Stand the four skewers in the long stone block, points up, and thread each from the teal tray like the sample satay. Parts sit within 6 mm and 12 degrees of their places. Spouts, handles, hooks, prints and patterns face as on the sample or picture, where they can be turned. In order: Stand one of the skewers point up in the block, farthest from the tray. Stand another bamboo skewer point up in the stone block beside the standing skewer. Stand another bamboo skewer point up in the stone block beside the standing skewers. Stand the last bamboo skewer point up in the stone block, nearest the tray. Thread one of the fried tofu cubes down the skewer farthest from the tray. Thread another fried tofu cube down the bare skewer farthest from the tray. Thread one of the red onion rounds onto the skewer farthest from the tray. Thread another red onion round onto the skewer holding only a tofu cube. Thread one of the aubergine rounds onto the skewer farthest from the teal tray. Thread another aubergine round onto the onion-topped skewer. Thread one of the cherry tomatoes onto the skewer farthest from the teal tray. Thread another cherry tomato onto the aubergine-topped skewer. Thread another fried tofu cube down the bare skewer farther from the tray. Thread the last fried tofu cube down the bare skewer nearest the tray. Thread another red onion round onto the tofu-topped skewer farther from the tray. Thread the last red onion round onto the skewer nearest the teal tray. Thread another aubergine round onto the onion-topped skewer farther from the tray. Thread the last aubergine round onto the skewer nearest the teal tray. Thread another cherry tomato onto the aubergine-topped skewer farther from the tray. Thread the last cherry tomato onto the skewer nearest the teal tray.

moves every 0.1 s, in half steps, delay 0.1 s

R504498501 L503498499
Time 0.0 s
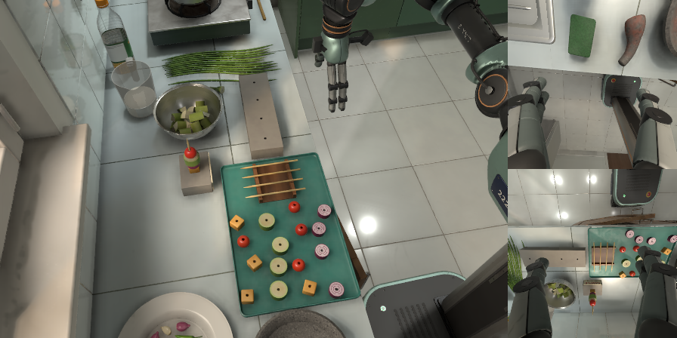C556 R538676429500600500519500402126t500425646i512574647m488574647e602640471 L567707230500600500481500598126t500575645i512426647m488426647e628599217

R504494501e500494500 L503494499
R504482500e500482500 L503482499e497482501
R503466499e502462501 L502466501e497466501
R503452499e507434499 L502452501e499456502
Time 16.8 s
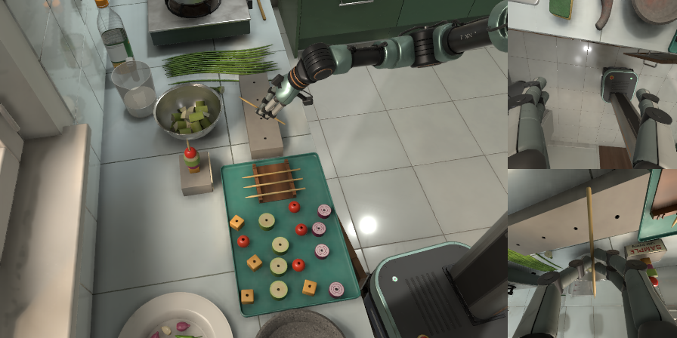C556 R500724456438578510484500401002t500491645i512510647m488510647e612686472 L589685256500600500476500597126t500575645i512426647m488426647e651577246

R498486558508514533500
R498488558509514532500
R498488558509516532500t500504499i500495498m500495498
R497490557510516534500
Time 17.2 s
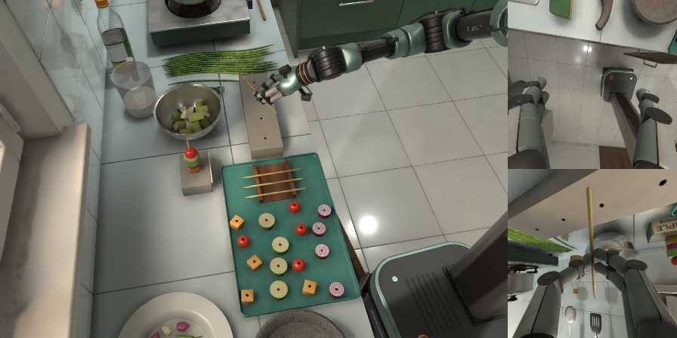C556 R499720470422557524471501404002t500491645i512510647m488510647e621681481 L589685256500600500476500597126t500575645i512426647m488426647e651577246

R497492557511516532500
R498494558513516531500
R498492558515516532500
R497494557515516532500
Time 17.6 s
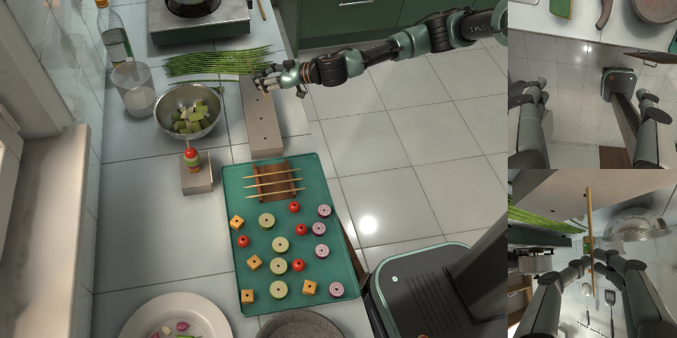C556 R497718482415538536462500408002t500490646i512509646m488509646e623682480 L589685256500600500476500597126t500575645i512426647m488426647e651577246

R496494559515516532500
R497494557515516532500
R496498552516516530500
R498506538513512522500
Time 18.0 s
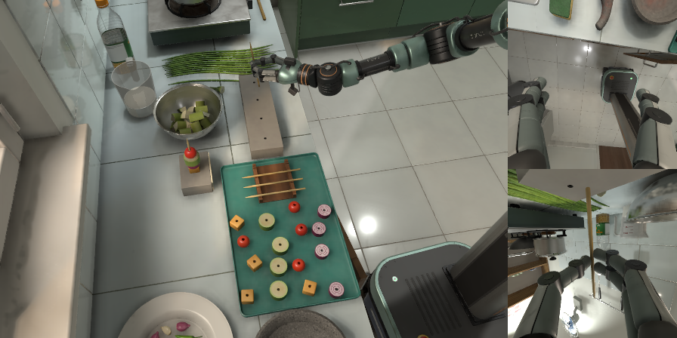C556 R496717494413513548451500413002t500490646i512509646m488509646e623688475 L589685256500600500476500597126t500575645i512426647m488426647e651577246

R499514523508506512500
R502510512504504506500
hold
hold
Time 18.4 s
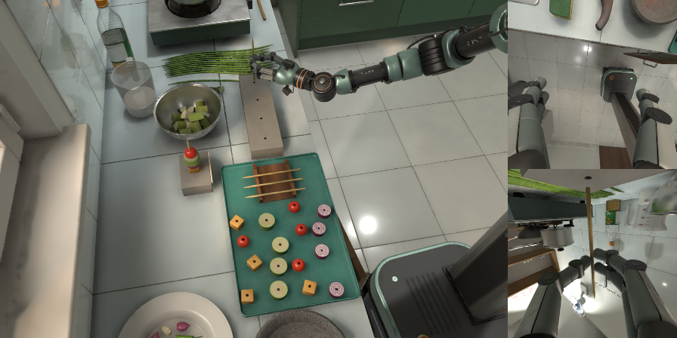C556 R496720500416500554446500416002t500490646i512509646m488509646e620692468 L589685256500600500476500597126t500575645i512426647m488426647e651577246

hold
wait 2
R501496498
hold
Rt500505498i500497499m500497499
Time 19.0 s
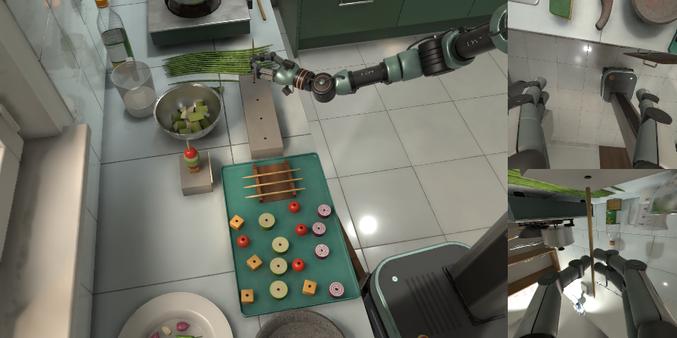C556 R495719500416500554446500416002t500490646i512509646m488509646e620692468 L589685256500600500476500597126t500575645i512426647m488426647e651577246

hold
hold
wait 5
R502500501
R502504501501500503500
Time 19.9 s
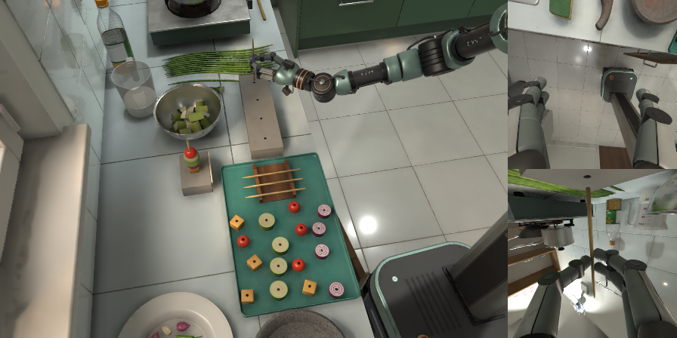C556 R496719500416500554446500416002t500490646i512509646m488509646e620692468 L589685256500600500476500597126t500575645i512426647m488426647e651577246

R503506499
R503508499
R502508501
R502510501
